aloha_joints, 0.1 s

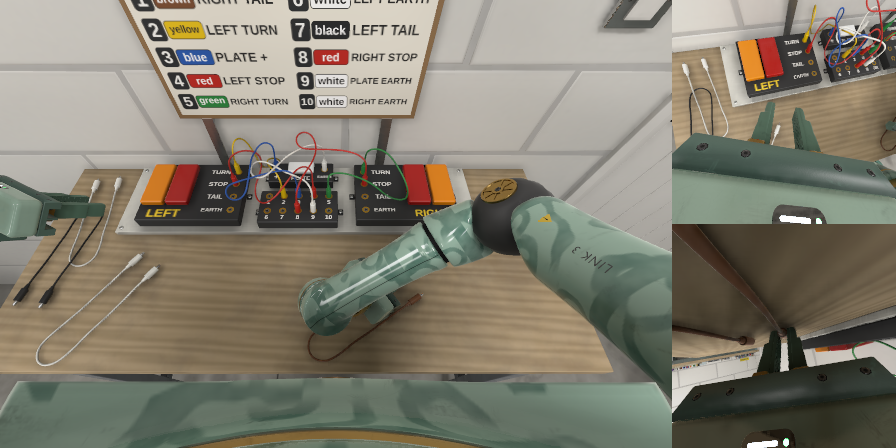R joints 66 -1 -127 89 103 -144 44, 349 -124 15, 45 -68 -58, 84 55 0, 11. L joints 87 100 -101 127 88 -44 17, 389 396 216, 56 -25 -79, -42 -91 0, 26. Torso joints 431. Base. Head 0 57. Camera 106 0 604, 54 0 -84, 0 -100 0
[1.517, 1.742, -1.767, 2.213, 1.534, -0.766, 0.294, 0.24, 1.157, -0.024, -2.224, 1.553, 1.795, -2.512, 0.776, 0.10, 0.431, 0.000, 0.000, 0.000, 0.002, 1.000]

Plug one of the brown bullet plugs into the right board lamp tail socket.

[1.518, 1.739, -1.766, 2.210, 1.536, -0.767, 0.294, 0.24, 1.150, -0.011, -2.212, 1.558, 1.765, -2.498, 0.761, 0.00, 0.430, 0.000, 0.000, 0.000, 0.001, 1.000]
